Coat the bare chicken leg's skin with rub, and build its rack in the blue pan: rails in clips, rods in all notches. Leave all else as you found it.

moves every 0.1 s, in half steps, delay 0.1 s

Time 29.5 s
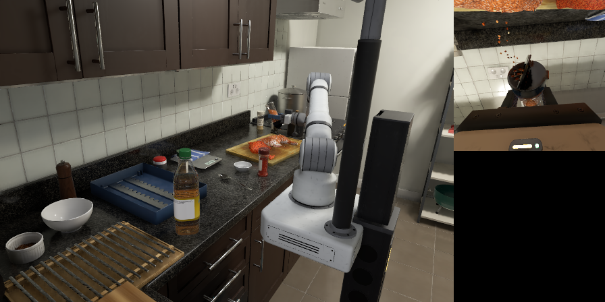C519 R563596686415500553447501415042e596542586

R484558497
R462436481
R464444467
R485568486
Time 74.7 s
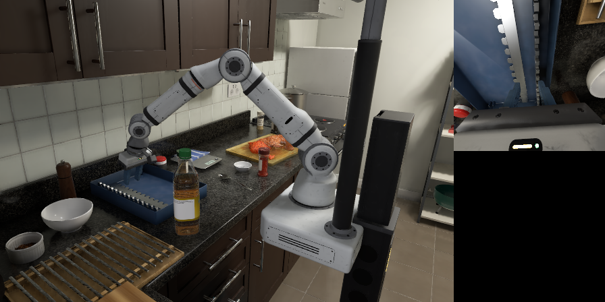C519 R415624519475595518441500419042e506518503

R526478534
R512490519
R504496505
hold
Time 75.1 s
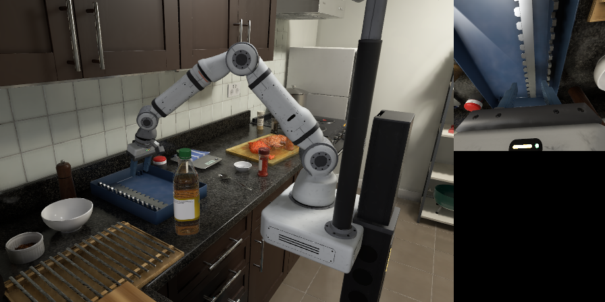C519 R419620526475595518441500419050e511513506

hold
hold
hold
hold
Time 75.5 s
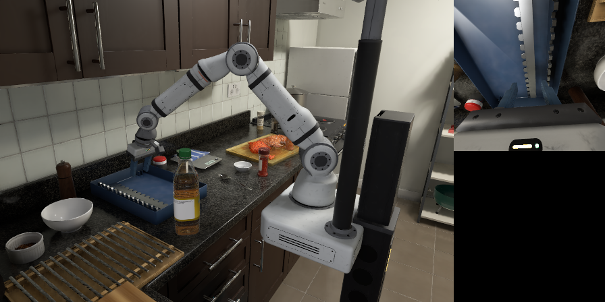C519 R419620525475595518441500419050e511513506

R498540501
R498582501
R498604501
R500596500
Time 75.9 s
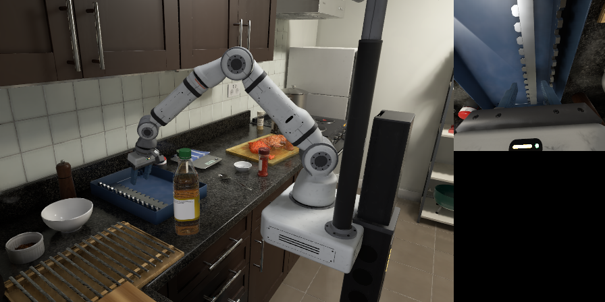C519 R419631526475595518441500419050e507517506

R502572499
R500546500
R500522500
hold
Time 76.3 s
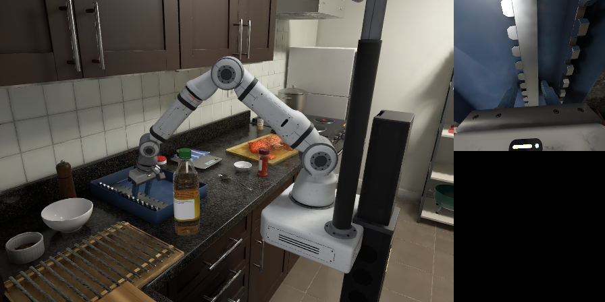C519 R419645525475595518441500419050e500524507

hold
R500498500500500500487
hold
hold
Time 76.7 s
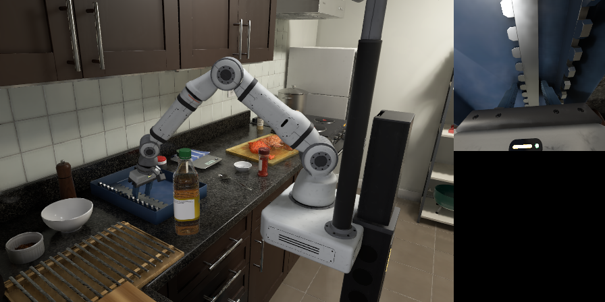C519 R419646526475595518441500419050e500525507

hold
R500500500
R500500500500500500497
hold
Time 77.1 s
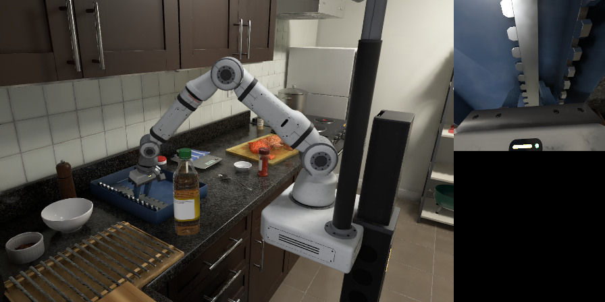C519 R419646525475595518441500419039e500525507

hold
hold
R500476500
R500454500
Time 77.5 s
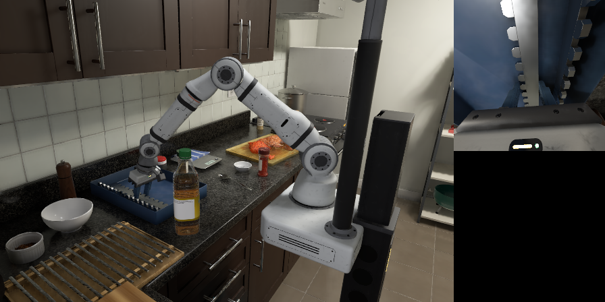C519 R419645526475595518441500419039e500525507

R502450499
R505462503
R522482531
R542492560
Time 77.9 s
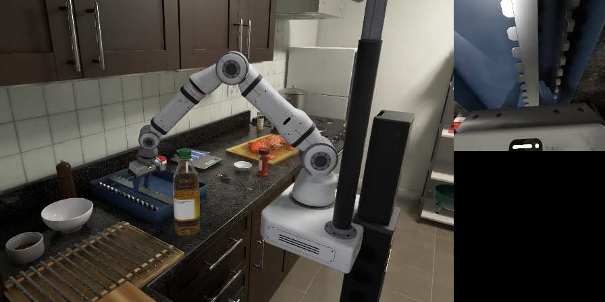C519 R421637528475595518441500419039e505519508

R556498576
R556498576
R556498575
R552500569
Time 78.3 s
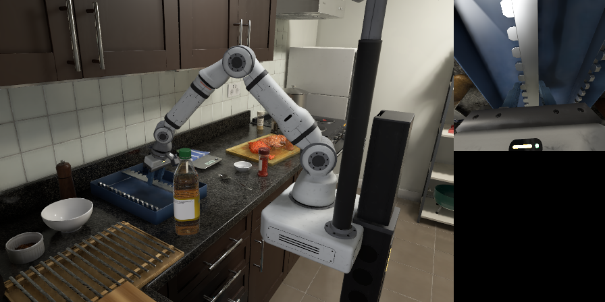C519 R431637542475595518441500419039e509516514

R533512544
R511524515
R500526500
R500522500
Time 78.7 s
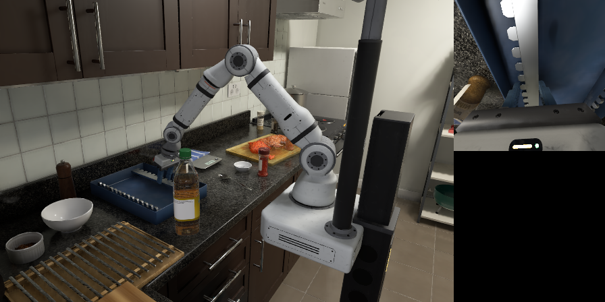C519 R436641550475595518441500419039e511516520

R503520503
R506524504500500500510
R506522506
R504514505
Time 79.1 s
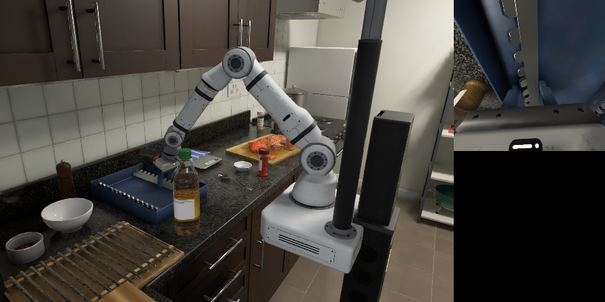C519 R437644550475595519441500419046e510517520

R501504502
hold
R500500500500500500490
R502500499500500500460
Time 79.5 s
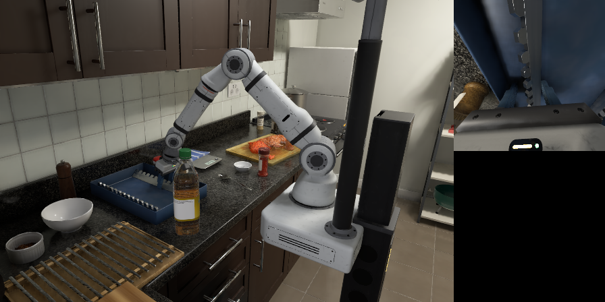C519 R437645551475595518441500419050e509518521

R502500499500500500460
R501500502500500500460
R501500502500500500463
hold
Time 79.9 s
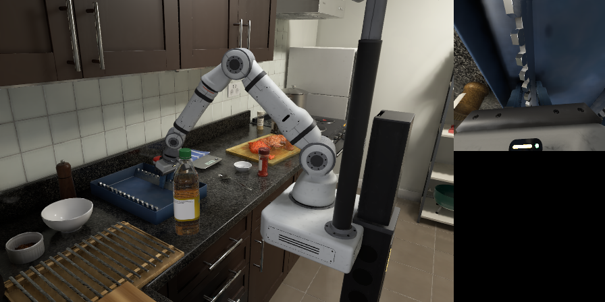C519 R437645551475595518441500419018e509518521

hold
hold
hold
hold
